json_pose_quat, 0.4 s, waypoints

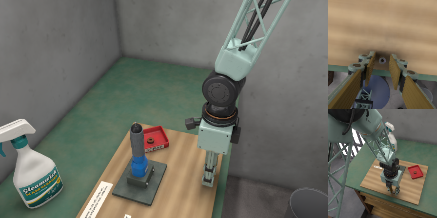R 591 -89 49, 0 0 -100, -1 -100 0, 34. Camera 555 454 727, 25 -74 -62, -95 -32 0
{"arm": {"position": [0.591, -0.089, 0.049], "rotation": [0.000, -1.000, 0.003, 0.000], "gripper": 0.034}}

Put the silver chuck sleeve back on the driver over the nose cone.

{"arm": {"gripper": 0.000}}
